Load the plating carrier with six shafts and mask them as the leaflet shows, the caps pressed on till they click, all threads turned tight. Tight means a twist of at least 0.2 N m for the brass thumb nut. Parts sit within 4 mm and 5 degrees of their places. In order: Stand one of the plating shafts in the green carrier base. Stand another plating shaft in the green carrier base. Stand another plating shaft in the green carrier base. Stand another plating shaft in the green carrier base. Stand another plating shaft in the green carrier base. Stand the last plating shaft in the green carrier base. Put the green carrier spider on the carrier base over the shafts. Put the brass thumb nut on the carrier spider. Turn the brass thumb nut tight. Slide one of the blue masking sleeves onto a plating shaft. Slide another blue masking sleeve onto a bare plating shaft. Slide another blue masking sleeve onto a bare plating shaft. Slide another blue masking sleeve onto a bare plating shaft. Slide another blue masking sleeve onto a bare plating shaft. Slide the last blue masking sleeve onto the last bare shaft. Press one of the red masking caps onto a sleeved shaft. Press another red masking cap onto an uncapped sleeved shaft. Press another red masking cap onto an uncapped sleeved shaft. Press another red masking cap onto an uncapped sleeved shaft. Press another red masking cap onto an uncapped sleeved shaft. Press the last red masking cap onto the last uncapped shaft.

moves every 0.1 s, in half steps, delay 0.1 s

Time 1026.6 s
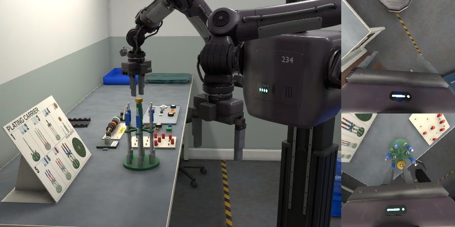C516 R468591634500600500574500567026e507495576 L528588471500600500570500429110e602506468

R492498608500518500500
R492498606500518500500
R492500606502518501500
R492504604502518501500
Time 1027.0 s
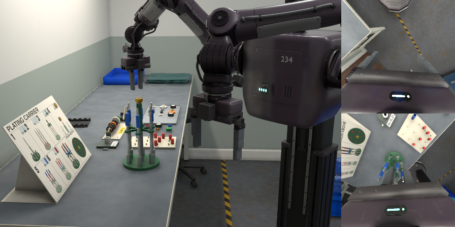C516 R465591658500600500583500556026e500497597 L527588471500600500570500429110e602506468

R493518596502518501500
R495538585501518503500
R495560571499518502500
R494576560500520500500
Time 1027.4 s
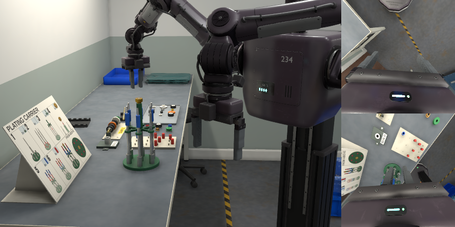C516 R463597678500600500590500544026e496502616 L528588471500600500570500429110e602506468

R496588552502518501500
R497592550502518501500
R497594550502518501500
R497594550502518501500
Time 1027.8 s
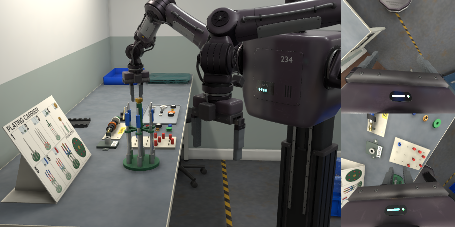C516 R462617690501600499595500531026e493515630 L527588471500600500570500429110e602506468

R499588545502516501500
R500578536501514503500
R498562526501510503500
R501548516
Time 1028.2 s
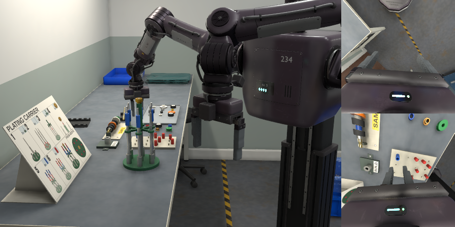C516 R461636699500600500598500520026e493528641 L528588471500600500570500429110e602506468

R503528508500502500500
R504514502
R501504498
R503500499
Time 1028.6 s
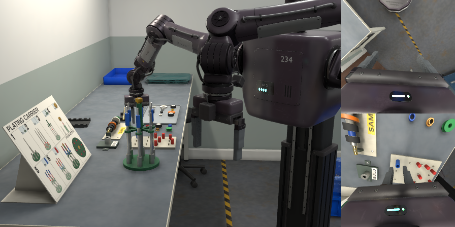C516 R461643701500600499598500518026e493531643 L528588471500600500570500429110e602506468

hold
hold
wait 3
R503502499
R501510498
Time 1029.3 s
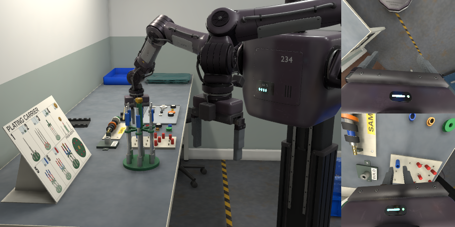C516 R461643701500600500598500518026e493531643 L528588471500600500570500429110e602506468

R503520499
R503526499
R502530496
R501528498
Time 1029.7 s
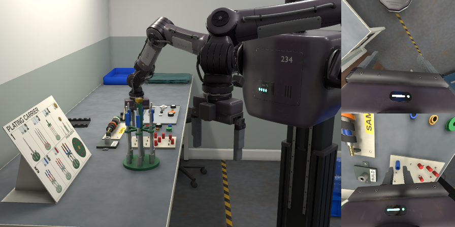C516 R460648701500600500598500518026e493535645 L528588471500600500570500429110e602506468

R504522500
R504514500
hold
hold
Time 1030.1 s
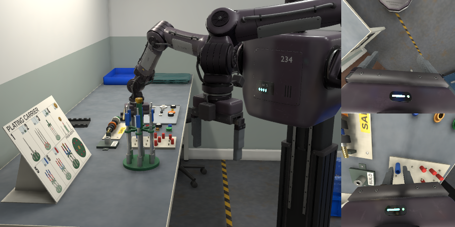C516 R461653700500600500598500518026e493537646 L528588471500600500570500429110e602506468

R503498499502500501474
hold
hold
hold
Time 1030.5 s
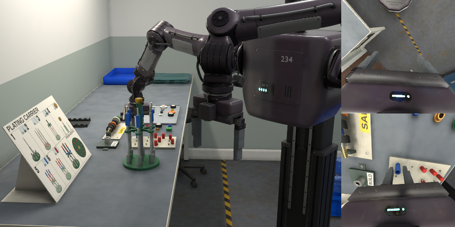C516 R460653700500600500598500518026e493537645 L528588471500600500570500429110e602506468

hold
hold
hold
hold
R503486499
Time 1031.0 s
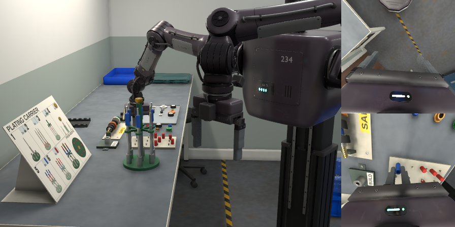C516 R461653700500600500598500518015e493537645 L528588471500600500570500429110e602506468

R502474496
R505456487500498500500
R511440474500494500500
R514426455500490500500
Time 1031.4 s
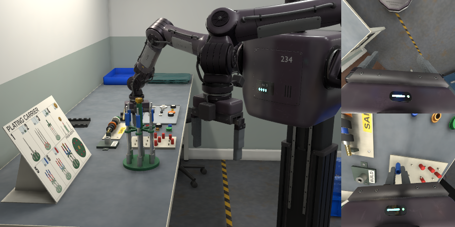C516 R461646698500600501598500519015e492529640 L528588471500600500570500429110e602506468

R520418440498488499500
R522414430498486499500
R524416427498486499500
R525418425498484499500
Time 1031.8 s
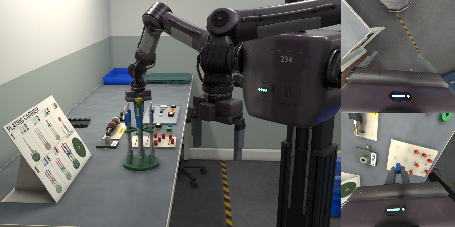C516 R465628685500600500596500529015e491513623 L528588471500600500570500429110e602506468

R525416425498484499500
R523416424500484500500
R523416424500484500500e535446415
R526416423499484497500
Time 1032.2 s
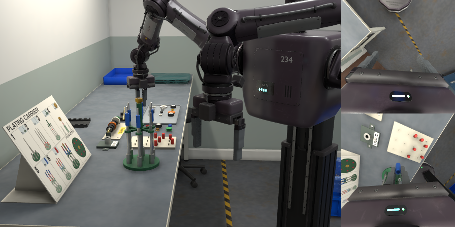C516 R469610668499600501592501540015e496500604 L528588471500600500570500429110e602506468

R526416423499484497500
R524420422498486499500
R525428421498486499500
R529444414498484499500
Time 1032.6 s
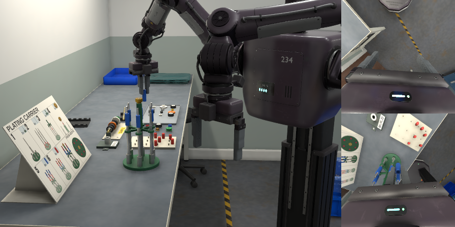C516 R474592651499600500587500550015e508492585 L528588471500600500570500429110e602506468

R530462407498484499500
R528480406501486498500
R527498413501486498500
R520510434498490499500
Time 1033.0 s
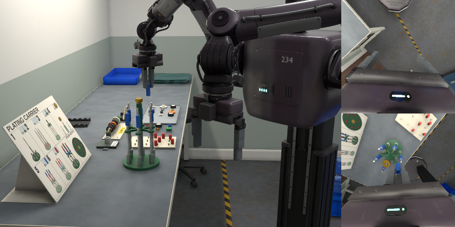C516 R480586631500600501580500560015e520492566 L528588471500600500570500429110e602506468

R515516458498494499500e523504473
R510516480
R505512496
hold
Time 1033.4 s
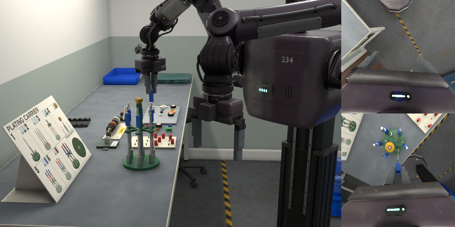C516 R482589623500600500578500563015e523493563 L528588471500600500570500429110e602506468

hold
R503498499
hold
hold
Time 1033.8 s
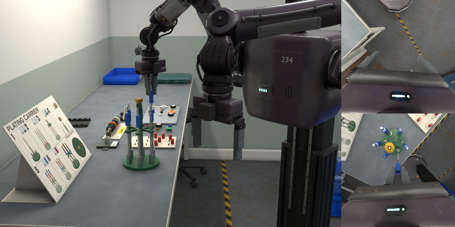C516 R482590623500600500578500563015e523493563 L528588471500600500570500429110e602506468

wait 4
R501502503
R499506506
R498512508
R496520507
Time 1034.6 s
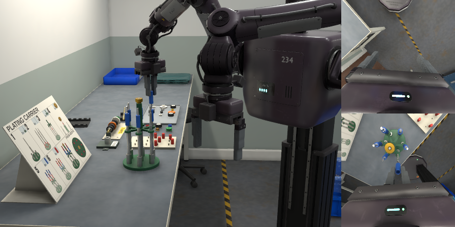C516 R481591623500600500578500563015e521493564 L528588471500600500570500429110e602506468

R498530504
R501540503
R502548501501500503500
R504554500
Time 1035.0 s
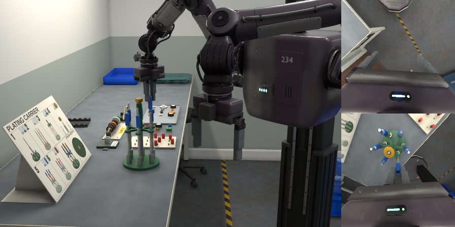C516 R480599624500600500578500563015e514497565 L528588471500600500570500429110e602506468

R504552500
R502546501
R502532501
R504520500500500500511
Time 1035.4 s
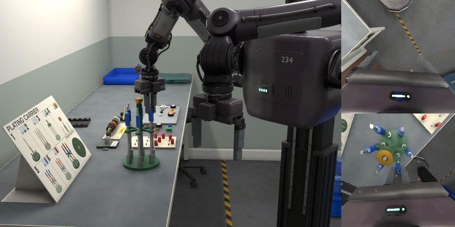C516 R480610624500600500578500563015e508501566 L528588471500600500570500429110e602506468

R504508500
hold
hold
hold
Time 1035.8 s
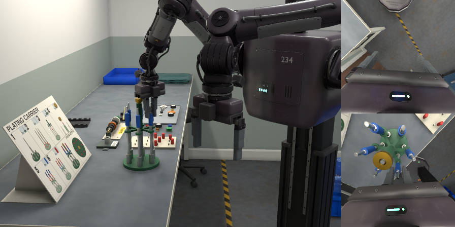C516 R481612624500600500578500563026e507502566 L528588471500600500570500429110e602506468

hold
hold
R503486499
R504468502
R504444505e532474499
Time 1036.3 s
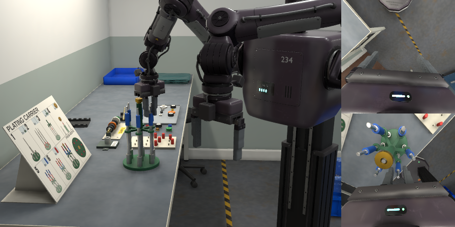C516 R480609624500600500578500563026e509500566 L527588471500600500570500429110e602506468

R504426513500502500495e539466502
R506420532500506500500
R506426550500510500500
R504454567500514500500
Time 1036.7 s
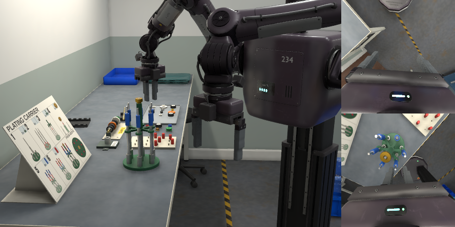C516 R481592631500600501581500559021e516493569 L528588471500600500570500429110e602506468

R504488576500518500500
R503530573498520499500
R504562567500518500500
R505582564502518501500
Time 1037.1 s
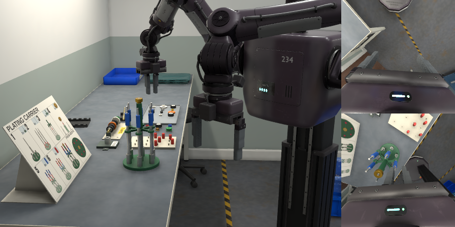C516 R481597647500600500588500548021e506494582 L528588471500600500570500429110e602506468

R506592559502520501500
R506596559500520500500
R506596559500518500500e453546586
R505596561502518501500e462550586
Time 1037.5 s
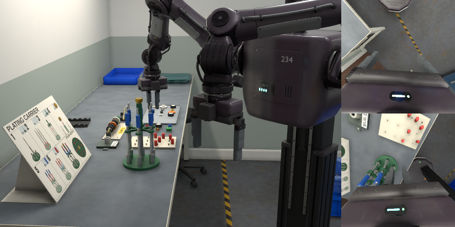C516 R482619660501600499594500534021e493504601 L527588471500600500570500429110e602506468

R504596558501518503500
R504590554501518503500
R503584547502516501500
R503568533502510501500
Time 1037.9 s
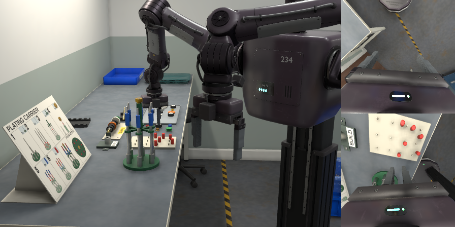C516 R482639672500600500598500521021e488516619 L528588471500600500570500429110e602506468

R503552520502506501500
R502532510
R503516504
hold
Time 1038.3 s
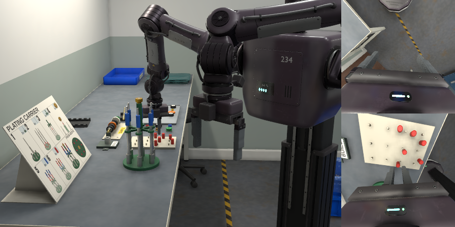C516 R482648675500600500598500519021e487522625 L528588471500600500570500429110e602506468

R503500499
hold
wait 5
R503502499
R503510499
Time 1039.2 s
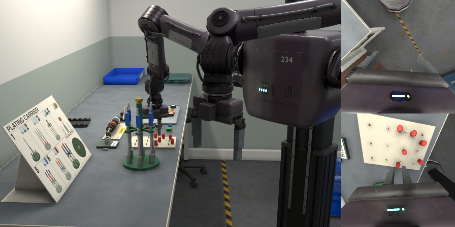C516 R482648675500600500598500519021e487522625 L528588471500600500570500429110e602506468

R503520499
R501528498
R501530498
R504528497
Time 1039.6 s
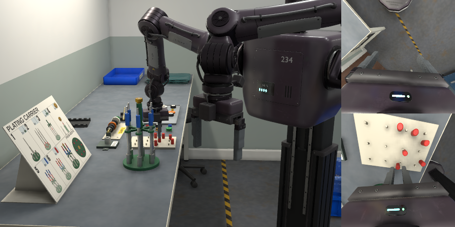C516 R482654675500600500598500519021e487525628 L528588471500600500570500429110e602506468

R503520499
R502514501
hold
hold
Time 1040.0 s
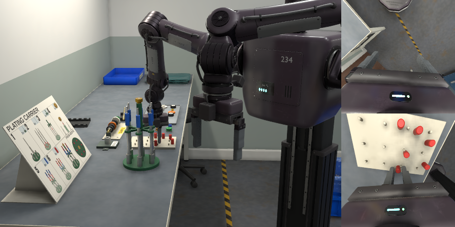C516 R482658675500600500598500519021e487527629 L528588471500600500570500429110e602506468

R503498499500502500479
hold
hold
hold
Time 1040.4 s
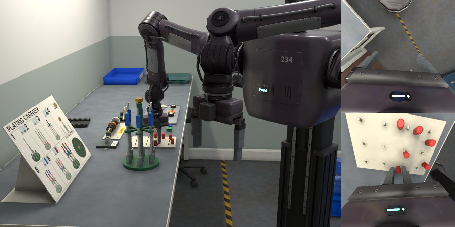C516 R482658674500600500598500518021e487527629 L528588471500600500570500429110e602506468

hold
hold
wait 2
R502488501
R500476500499498502500
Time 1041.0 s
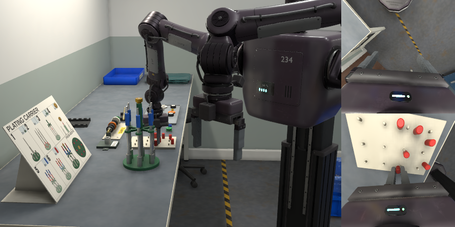C516 R482658674500600500598500518013e487527629 L528588471500600500570500429110e602506468

R496456494499496502500
R488438489500494500500
R476420481500488500500
R466410474500484500500
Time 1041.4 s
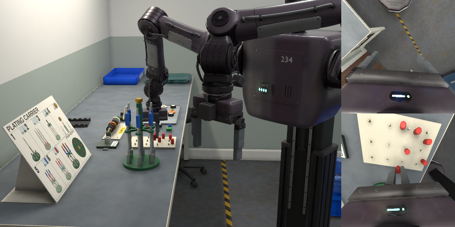C516 R480647673499600500598500522013e487519621 L528588471500600500570500429110e602506468

R460406468498482499500
R457404469498480499500
R456404468500480500500
R458406463500480500500e527452451
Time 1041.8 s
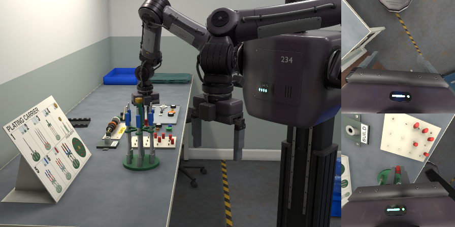C516 R470626666500600500593500536013e491508608 L528588471500600500570500429110e602506468

R465410455500480500500
R471414447500480500500
R480420434500480500500
R486426423498480499500
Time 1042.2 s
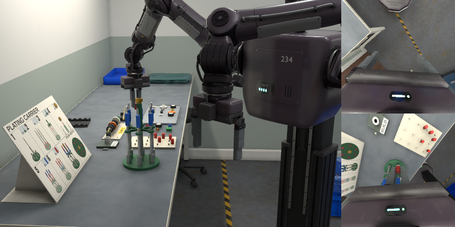C516 R462607655499600501587500550013e498498595 L528588471500600500570500429110e602506468

R490436423498482499500
R495450432500484500500
R497470449500488500500
R499488468498492499500
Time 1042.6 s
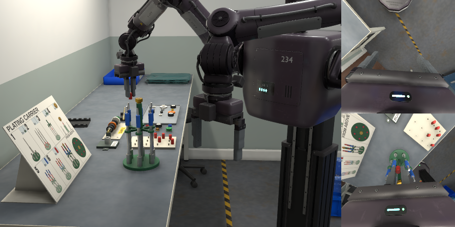C516 R460594639500600501579500561013e506494583 L528588471500600500570500429110e602506468

R501502485
R502508496
hold
hold
